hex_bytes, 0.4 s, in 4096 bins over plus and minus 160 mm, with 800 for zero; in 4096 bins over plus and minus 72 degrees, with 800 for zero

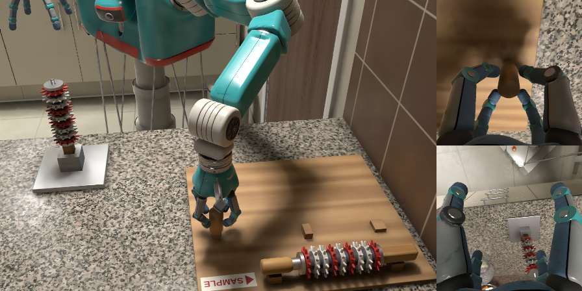R -431 390 1063, 0 100 0, 71 0 -70, 126, tips 0 -73 123, 72 0 123, 0 72 123, -72 0 123. L -5 620 623, 0 100 0, -63 0 -77, 38, tips 0 26 123, 25 0 123, 0 -26 123, -25 0 123. Base. Camera 1568, 0 59 81, 100 0 0

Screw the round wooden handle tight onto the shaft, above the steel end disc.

8008008008008008000008008008008008008008008008008008008008017FD807800800800D548007677FF7628007FF8008977FA89C8007FD800800800
